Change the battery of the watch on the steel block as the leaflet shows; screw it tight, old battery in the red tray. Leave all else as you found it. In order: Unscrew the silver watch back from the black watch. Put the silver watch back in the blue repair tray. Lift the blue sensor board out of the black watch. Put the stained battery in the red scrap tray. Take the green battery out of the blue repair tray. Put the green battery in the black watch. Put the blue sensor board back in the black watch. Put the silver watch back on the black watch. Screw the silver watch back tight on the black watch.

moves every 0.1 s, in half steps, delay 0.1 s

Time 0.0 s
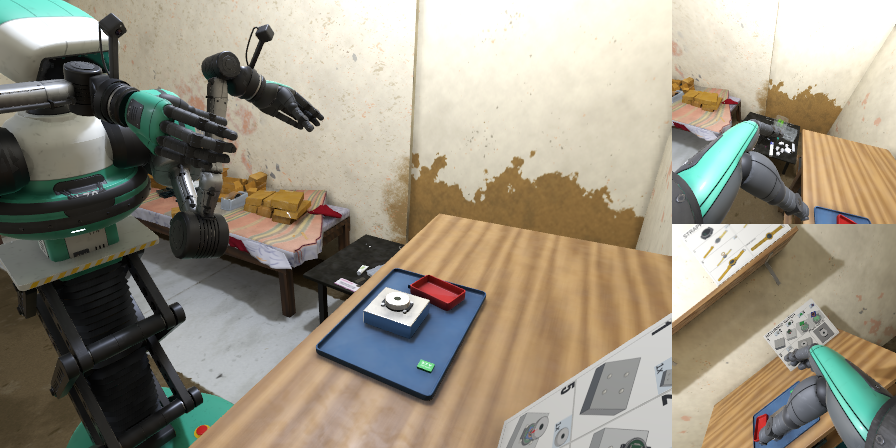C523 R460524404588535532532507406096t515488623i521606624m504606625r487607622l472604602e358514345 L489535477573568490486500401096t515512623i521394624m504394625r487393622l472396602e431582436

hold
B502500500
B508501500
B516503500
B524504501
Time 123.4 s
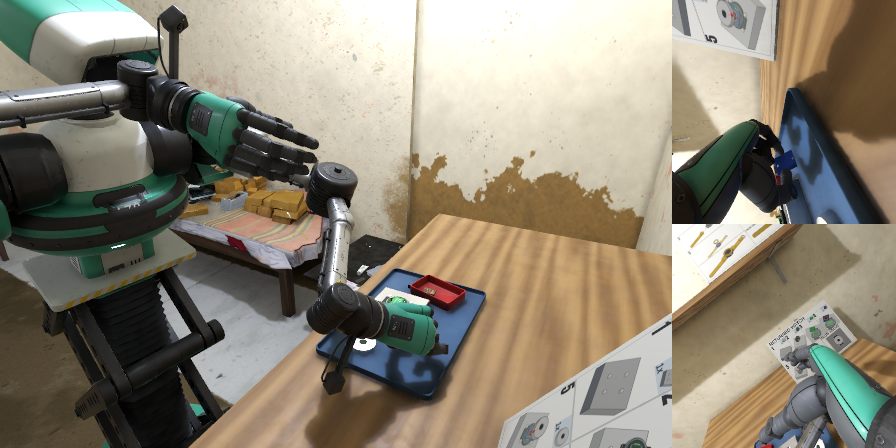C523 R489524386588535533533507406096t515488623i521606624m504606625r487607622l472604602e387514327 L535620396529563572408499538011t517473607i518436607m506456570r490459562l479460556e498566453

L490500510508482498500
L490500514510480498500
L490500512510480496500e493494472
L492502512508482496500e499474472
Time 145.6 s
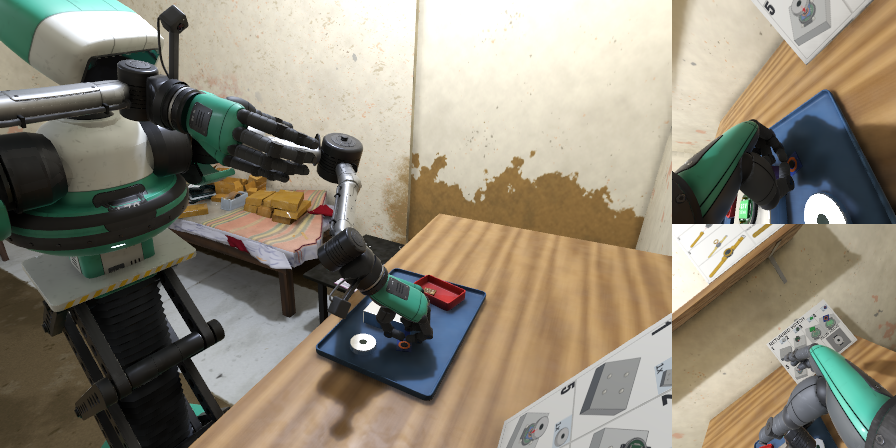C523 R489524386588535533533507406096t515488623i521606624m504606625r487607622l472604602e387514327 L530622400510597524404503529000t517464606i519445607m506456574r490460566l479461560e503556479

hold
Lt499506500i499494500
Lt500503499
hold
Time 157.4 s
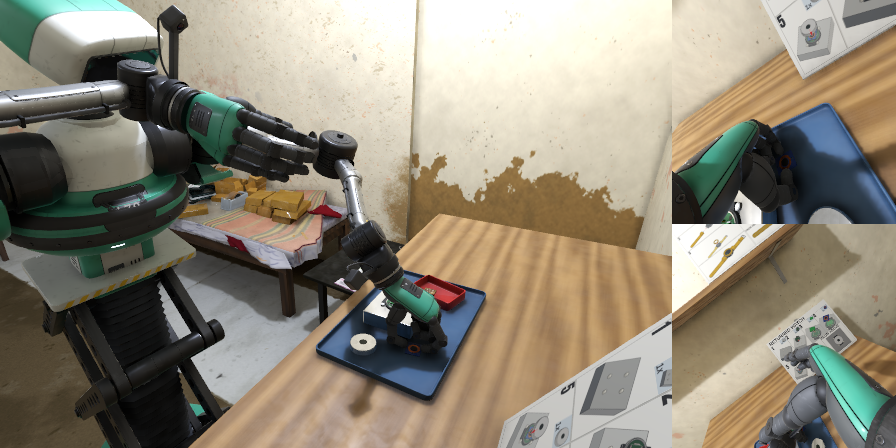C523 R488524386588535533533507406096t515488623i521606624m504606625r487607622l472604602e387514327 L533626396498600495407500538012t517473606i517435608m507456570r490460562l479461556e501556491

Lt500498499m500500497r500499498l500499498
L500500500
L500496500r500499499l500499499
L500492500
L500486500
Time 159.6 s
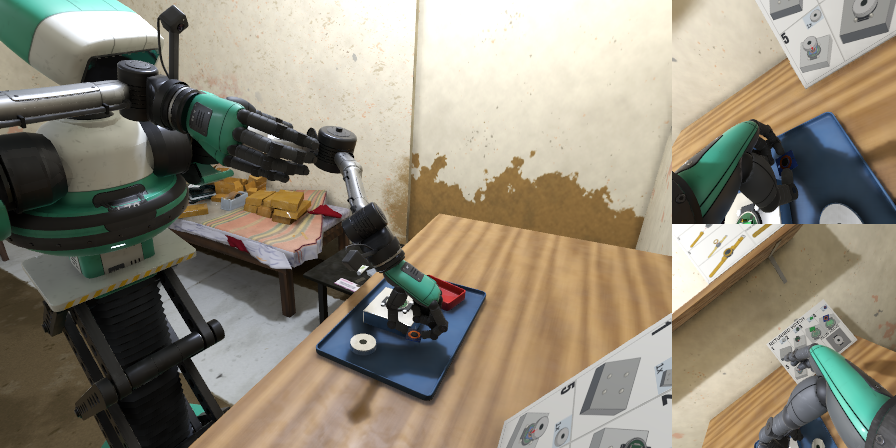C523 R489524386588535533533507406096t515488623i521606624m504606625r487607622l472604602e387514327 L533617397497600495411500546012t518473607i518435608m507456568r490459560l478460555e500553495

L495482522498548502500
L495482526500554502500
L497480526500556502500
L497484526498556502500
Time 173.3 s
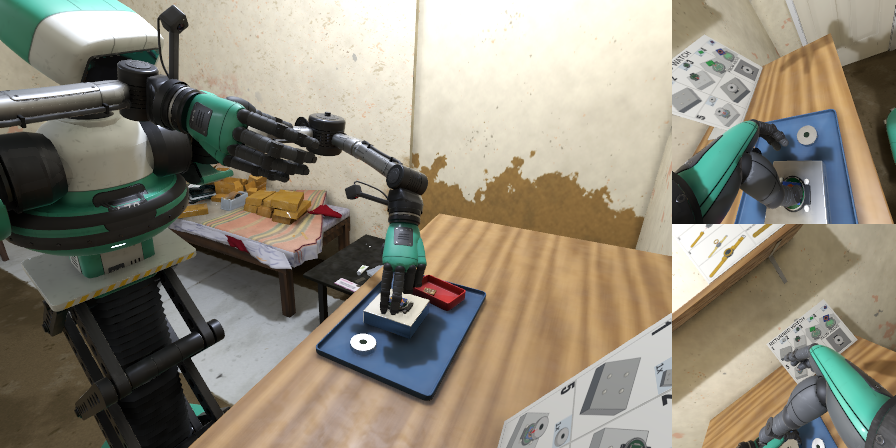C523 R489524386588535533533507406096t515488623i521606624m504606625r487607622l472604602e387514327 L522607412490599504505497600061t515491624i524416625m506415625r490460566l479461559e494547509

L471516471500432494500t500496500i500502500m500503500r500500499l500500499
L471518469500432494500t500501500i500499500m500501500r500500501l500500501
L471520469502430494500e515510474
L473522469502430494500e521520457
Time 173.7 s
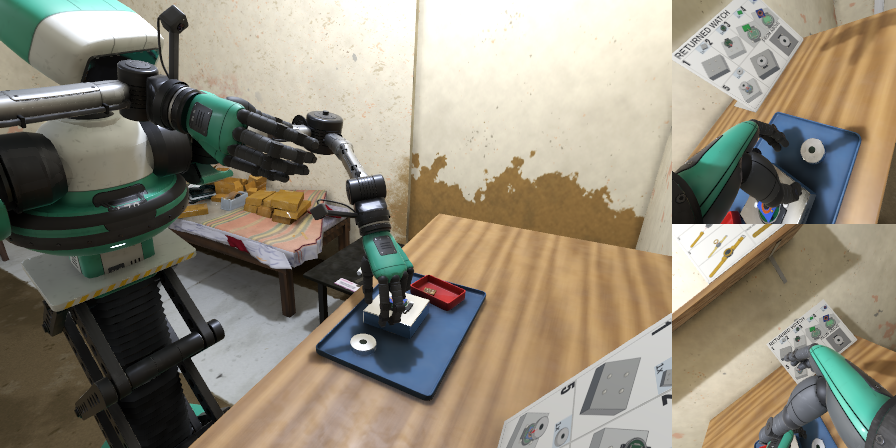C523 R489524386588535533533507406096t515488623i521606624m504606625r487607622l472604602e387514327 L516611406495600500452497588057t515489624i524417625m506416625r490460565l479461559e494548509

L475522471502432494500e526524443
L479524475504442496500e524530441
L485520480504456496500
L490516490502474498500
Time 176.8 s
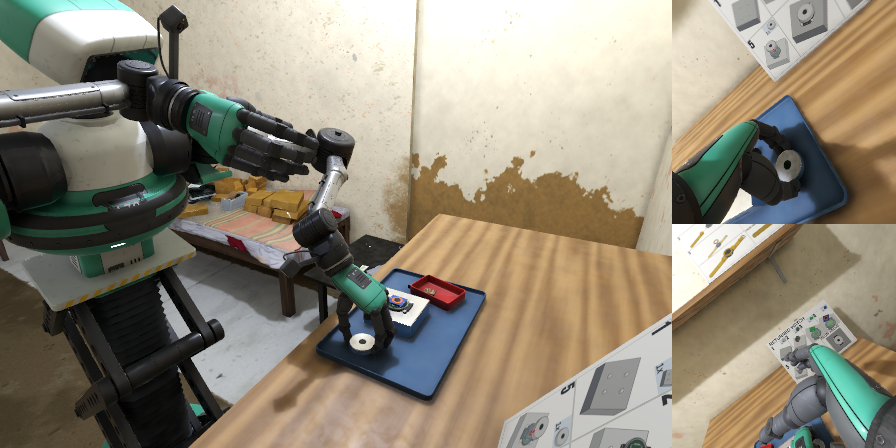C523 R489524386588535533533507406096t515488623i521606624m504606625r487607622l472604602e387514327 L510621399500600501415499552043t515483624i524425625m506425625r490459564l479461558e499556496

L500492500i499506500m500506499r500500497l501499497
L500484500r500500497
L500480500i500506499l500500498
L500482500r499500497l500500498
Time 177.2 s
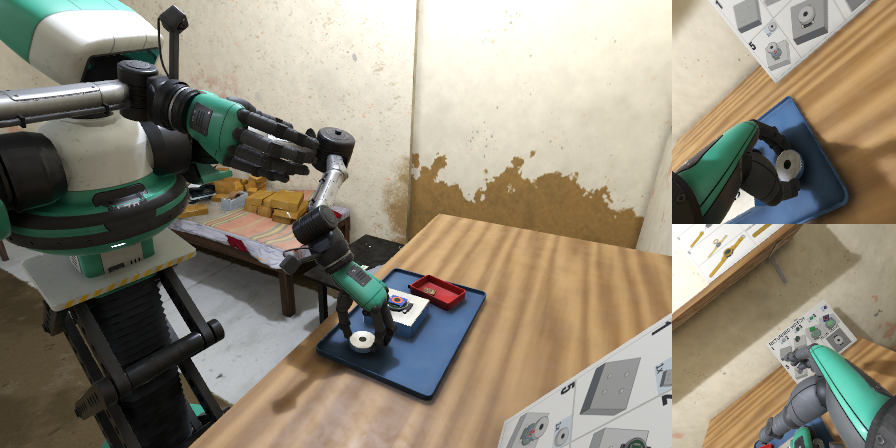C523 R489524386588535533533507406096t515488623i521606624m504606625r487607622l472604602e387514327 L510619399500600501415499552043t515483624i523426626m506425625r491460561l479460555e499555496

L500486500
Lt500489499r500499497l500499498
hold
hold
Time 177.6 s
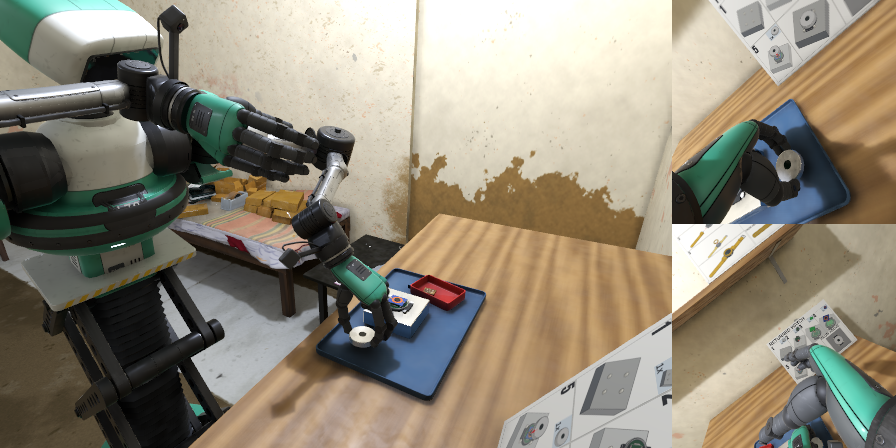C523 R489524386588535533533507406096t515488623i521606624m504606625r487607622l472604602e387514327 L510617399500600501415499552043t515483624i524426625m506425625r490459557l479459552e499554496

L506492506500490500500r499499499l500499499
L512484514500478500500
L521470525500460500500
L529462533500446500500t501489498r500498499
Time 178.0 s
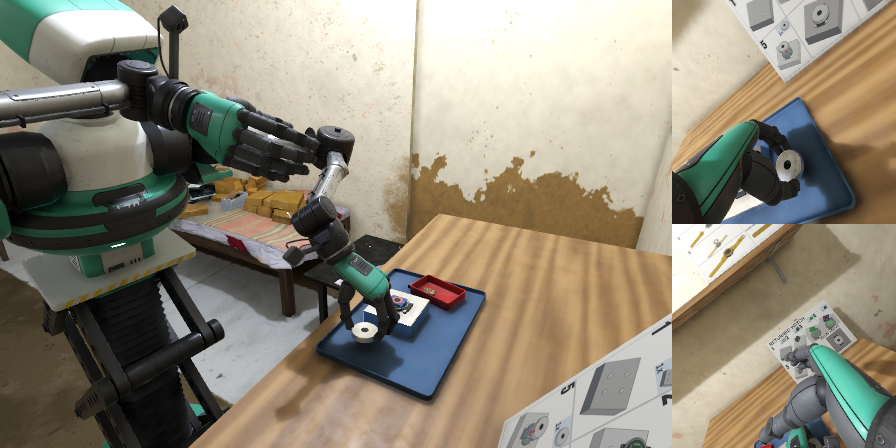C523 R489524386588535533533507406096t515488623i521606624m504606625r487607622l472604602e387514327 L513614402499600501408499539043t515483624i524426625m506425625r490458557l478458551e499554496

L535458539500434500500e506490486
L537464543502428500500e508490482
L539474545502426500500
L539488545502428500500
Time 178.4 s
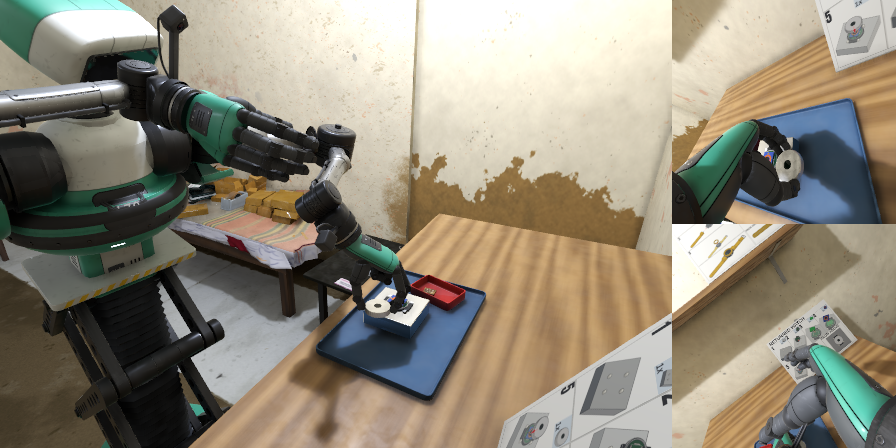C523 R489524386588535533533507406096t515488623i521606624m504606625r487607622l472604602e387514327 L520606410499600501400500492043t515483624i524426625m506425625r490457556l478458551e501552493

L539498543502428500500
L537504541502432500500
L531508533502444500500
L521512525502458500500
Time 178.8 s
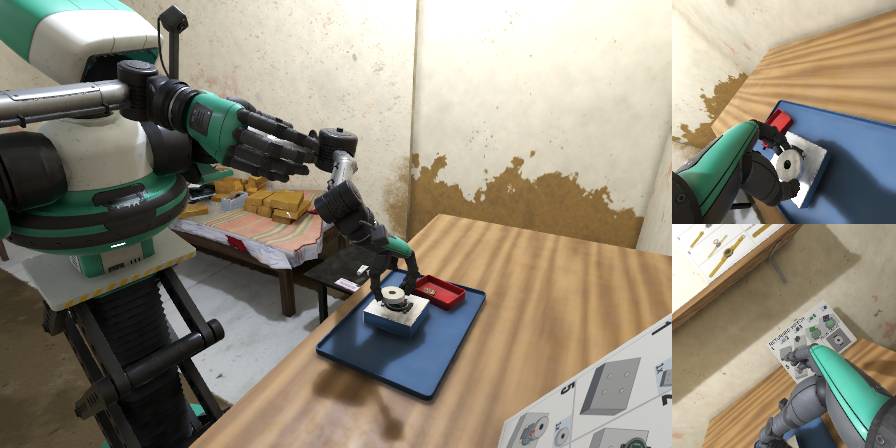C523 R489524386588535533532507406096t515488623i521606624m504606625r487607622l472604602e387514327 L527607418499600501414500449043t515483624i524426625m506425625r490457556l478458551e501554490

L512510514502476498500t502489499
L504508506500490500500
L500504502500498500500
hold
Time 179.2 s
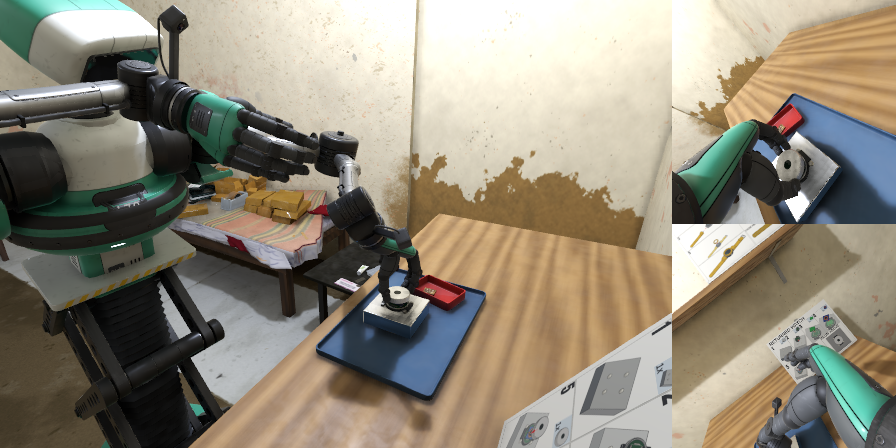C523 R489524386588535533533507406096t515488623i521606624m504606625r487607622l472604602e387514327 L529609420499600501421500439043t516483624i524426625m506425625r490457556l478458551e501556489

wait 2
L500500500
L500504500
L500506500
L500508500
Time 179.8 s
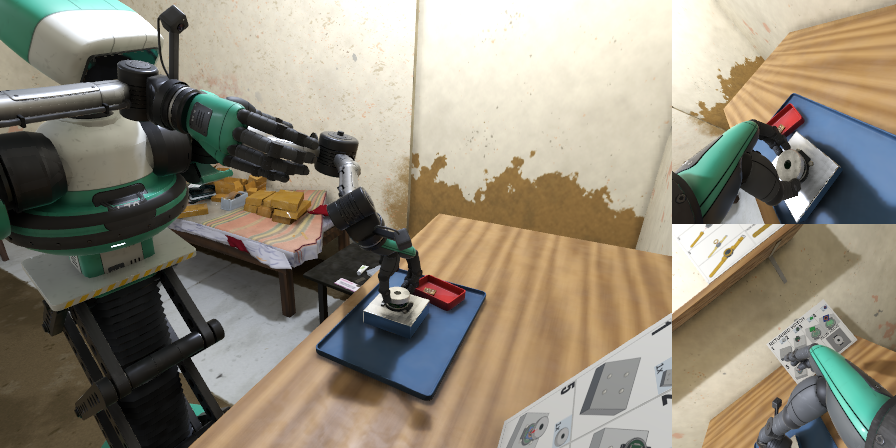C523 R489524386588535533533507406096t515488623i521606624m504606625r487607622l472604602e387514327 L529609420500600501420501439043t516483624i524426625m506425625r490457556l478458551e501556489

L500506500
L500506500
L500504500
L498504500
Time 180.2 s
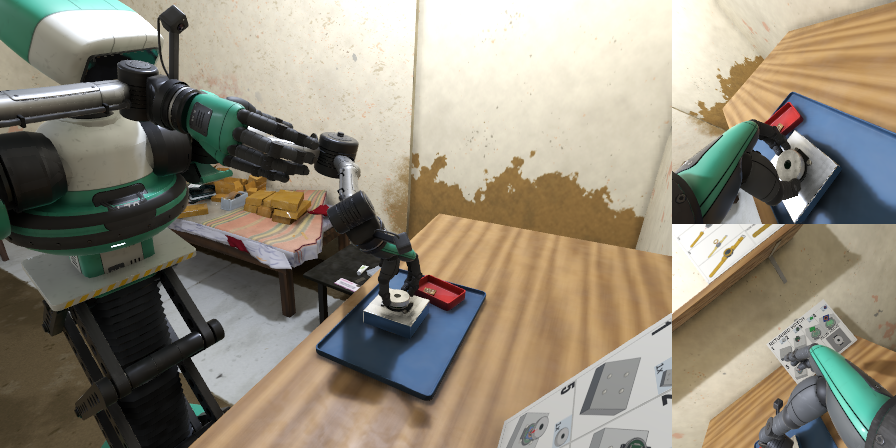C523 R489524386588535533533507406096t515488623i521606624m504606625r487607622l472604602e387514327 L529611420500600502420501439043t516483624i524426625m506425625r490457556l478458551e501556489

L498504500
L500506498
hold
L500502500
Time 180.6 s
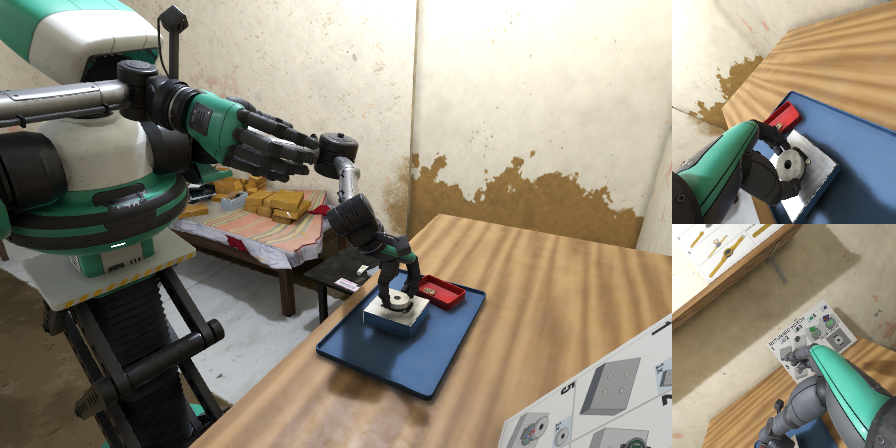C523 R489524386588535533533507406096t515488623i521606624m504606625r487607622l472604602e387514327 L529612420500600502420501439043t516483624i524426625m506425625r490457556l478458551e501557488

L500500500
hold
hold
Lt500489498
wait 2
L500500500500520500500
L500500500500542500500
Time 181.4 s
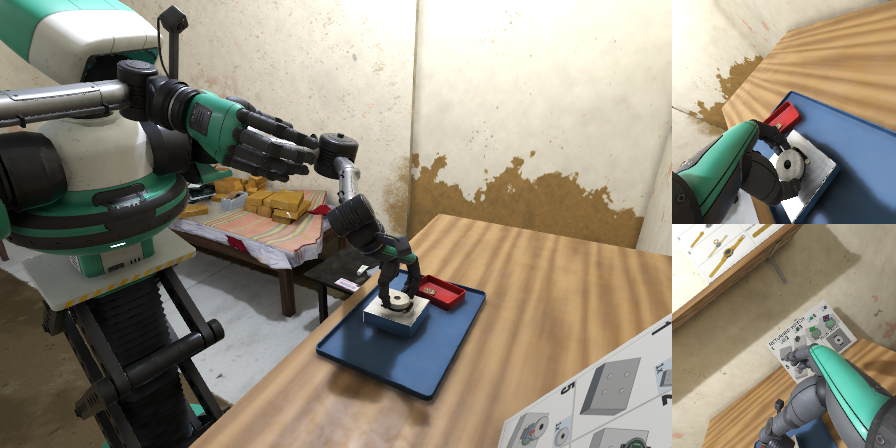C523 R489524386588535533533507406096t515488623i521606624m504606625r487607622l472604602e387514327 L529612420500600502418501443043t516483624i524426625m506425625r490457556l478458551e501556490

L498500502500570500500
L498500502500588500500
L498500502500598500500
L498502500500600502500
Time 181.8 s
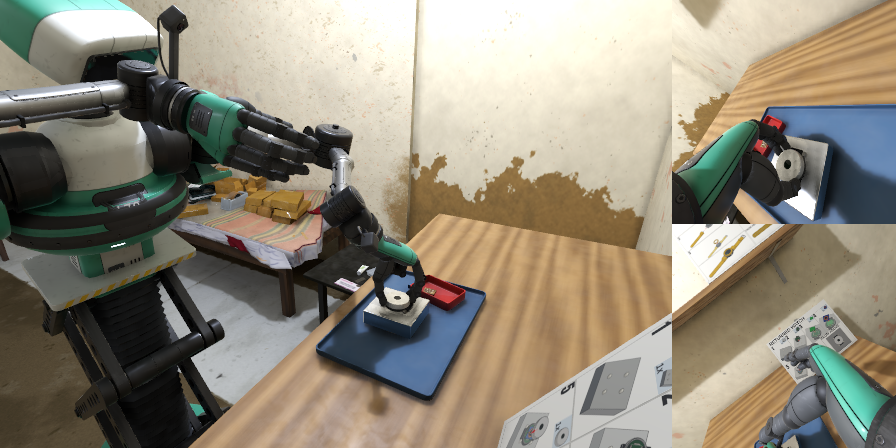C523 R489524386588535533533507406096t515488623i521606624m504606625r487607622l472604602e387514327 L529612420500600502401500487043t516483624i524426625m506425625r490457556l478458551e498553499

L498502500498600502500
L498500502498600502500
L498500502498598502500
L498502502498596502500t499490499m500506498
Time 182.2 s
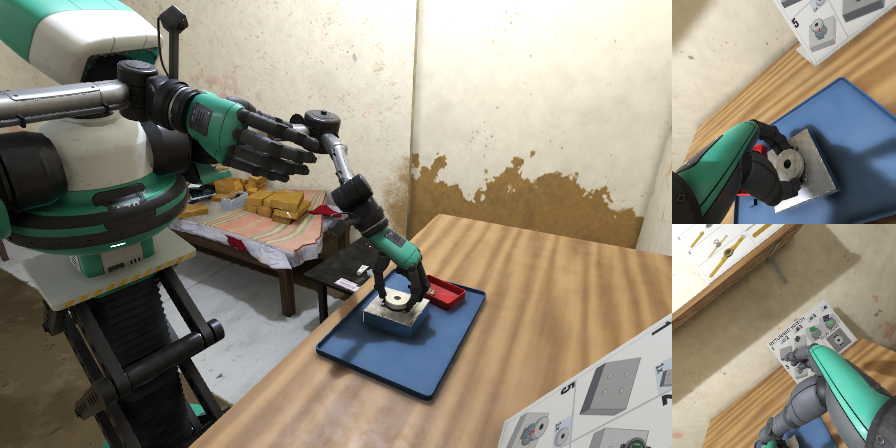C523 R489524386588535533533507406096t515488623i521606624m504606625r487607622l472604602e387514327 L529612420499600503416498554043t516482624i524425625m506425625r490457556l478458551e492546513

L498500502498590500500
L500500502498584500500
L500500502498580502500
L500500500498582502500
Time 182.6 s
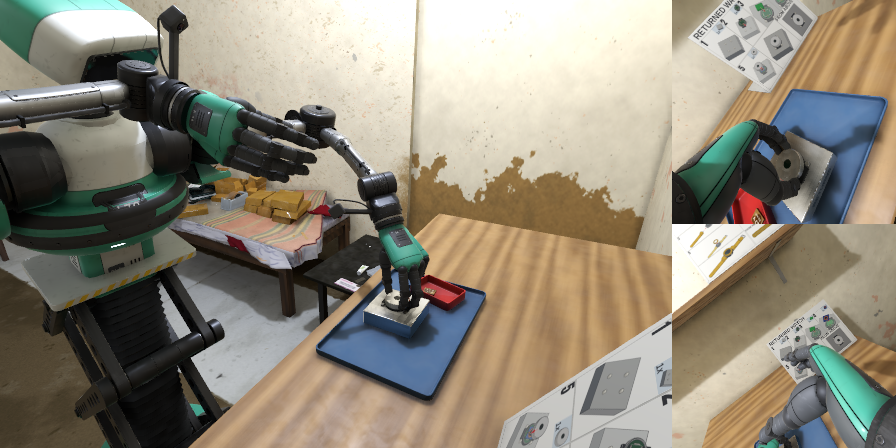C523 R489524386588535533533507406096t515488623i521606624m504606625r487607622l472604602e387514327 L528612420500600502470498595043t516482624i524425625m506424625r490457556l478458551e489544517

L500500502500584502500
L500500500500590502500e527516459
L500500500500596502500
L500500500500600502500
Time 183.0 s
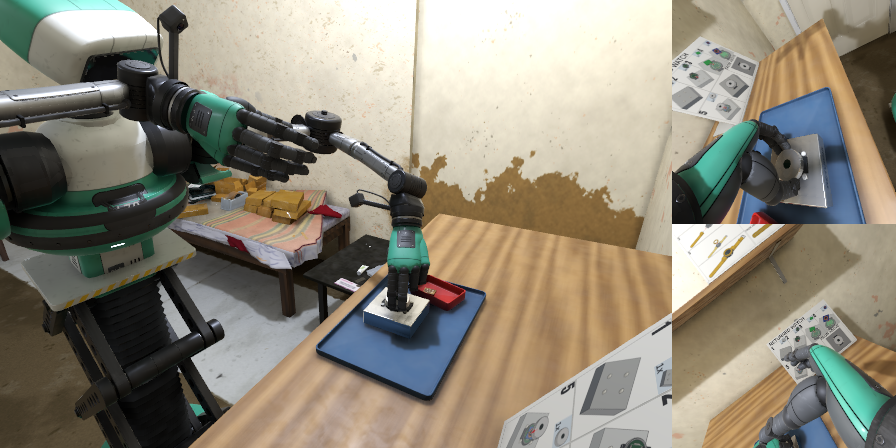C523 R489524386588535533532507406096t515488623i521606624m504606625r487607622l472604602e387514327 L528612420500600502532498595043t516482624i524425625m506425625r490457556l478458551e494547509

L498500500500598502500
L498500500500582502500
L498500500500560502500t500493499i499504499m500505499
L498500500502534502500t500497500i500501500m500501500
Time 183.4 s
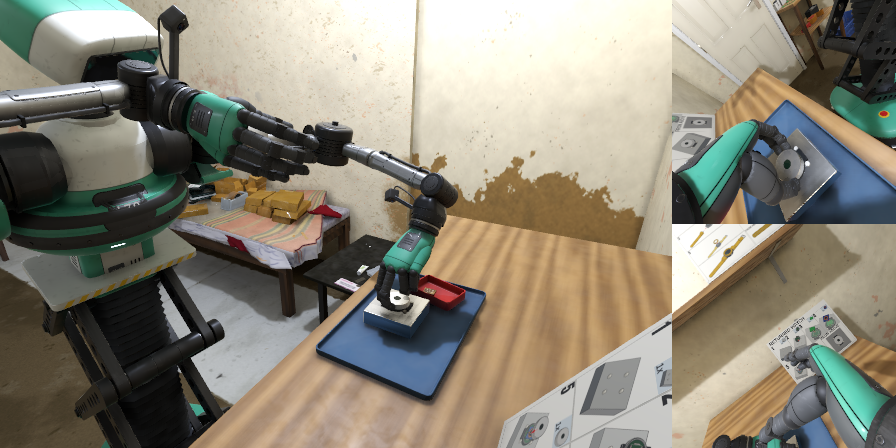C523 R489524386588535533532507406096t515488623i521606624m504606625r487607622l472604602e387514327 L528612420499600501578500563043t516483624i524425625m506425625r490457556l478458551e500552496

Lt500501500i500499500m500499500
Li500498500m500498500
L500498500500494500500t500501500i500498500m500498500
L500498500500476500500t500502500i500497500m500497500
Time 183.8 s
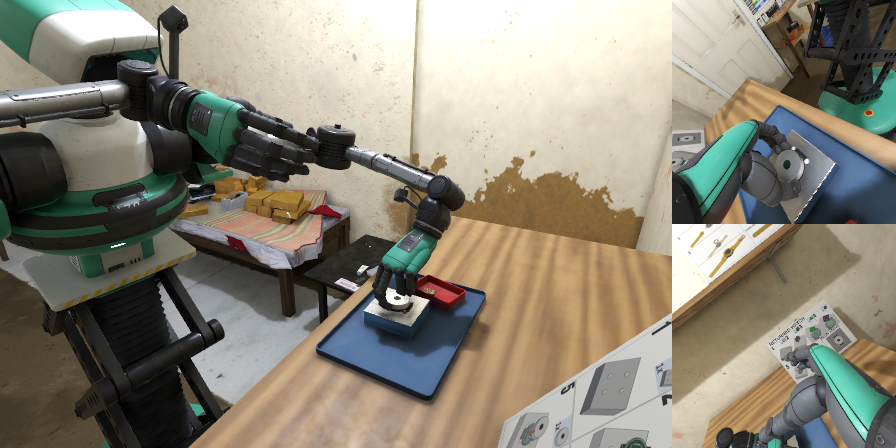C523 R489524386588535533533507406096t515488623i521606624m504606625r487607622l472604602e387514327 L528612420499600502581500559047t516485624i524424625m506423625r490457556l478458551e500553495

L500498500500452500500t500505500i500494500m500494500r500501501l500501501
L500500502500424500500i500494500r500500503l500500503e476476565
L500500502500402500500r500501504l500501504
L500498502500394500500r500503505
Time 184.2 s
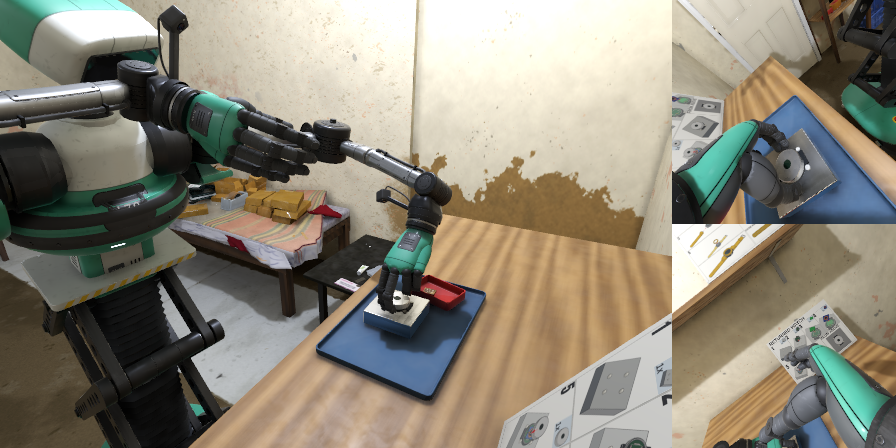C523 R489524386588535533533507406096t515488623i521606624m504606625r487607622l472604602e387514327 L529612420499600503544498590057t516489624i524417625m506417625r490457559l478459554e496549506

L498498502500396500500r500502505l501503504
L498498500498404498500t499500500r500501505l501502503
L498500500498412498500l501501503
L498500500500416498500r500500502
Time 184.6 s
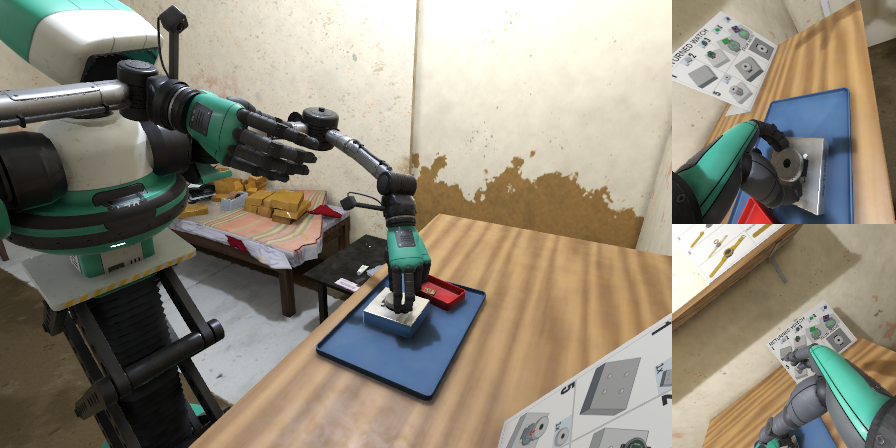C523 R489524386588535533533507406096t515488623i521606624m504606625r487607622l472604602e387514327 L528612420499600503485497599058t515490624i524417625m506417625r490460564l479461558e491545515

L498498500500416500500
L498498498500416498500
L500498498500412498500l500500501
L500500498500402498500
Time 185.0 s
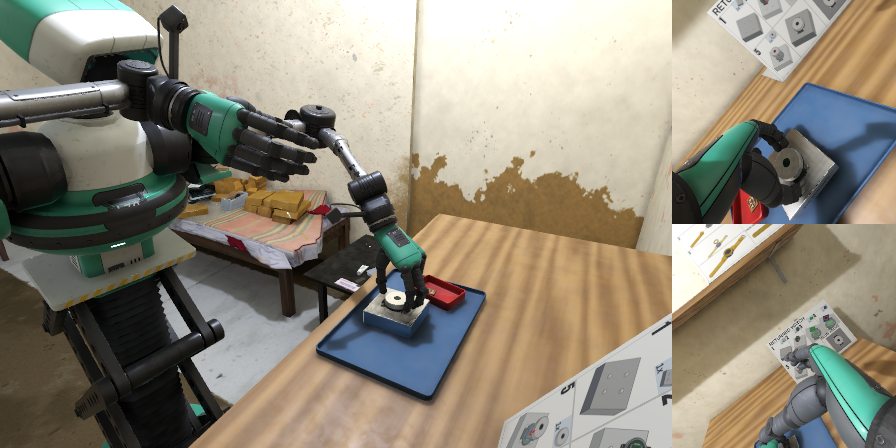C523 R489524386588535533533507406096t515488623i521606624m504606625r487607622l472604602e387514327 L528612420498600502427497568058t515490624i524417625m506417625r490460566l479461559e489544517

L502500500500392498500
L502498500502386498500e542532427
L500498500502386500500
L500498498504388498500
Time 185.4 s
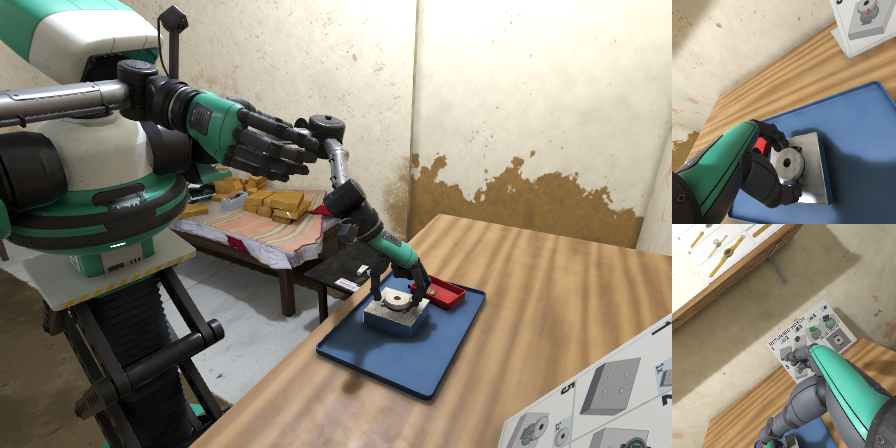C523 R489524386588535533532507406096t515488623i521606624m504606625r487607622l472604602e387514327 L529612420499600500400499497058t515490624i524417625m506417625r490460566l479461560e497550504

L498500500504398500500
L498500500504418500500
L498500502504444500500t500495500i500505500m500505500
L498500500
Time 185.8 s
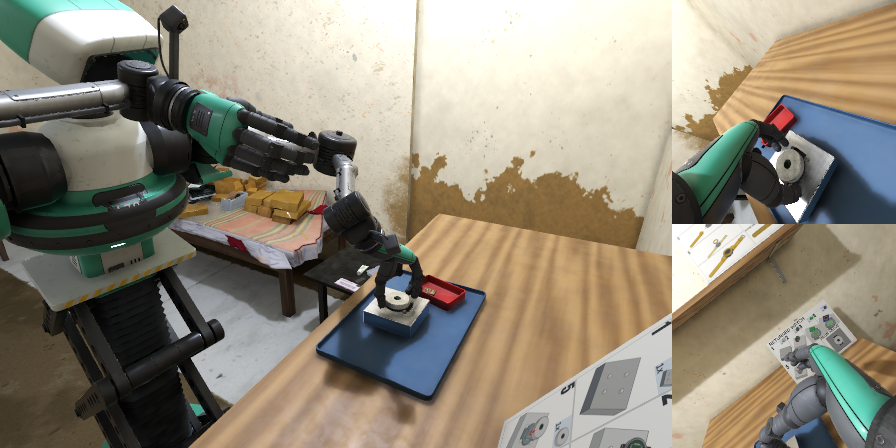C523 R489524386588535533532507406096t515488623i521606624m504606625r487607622l472604602e387514327 L529612420500600501418501443056t515489624i524418625m506418625r490460566l479461560e501557490

Lt500495500i500505500m500505500
Lt500496500i500505500m500505500
Lt500496500i500505500m500505500
Lt500496500i500501500m500499500
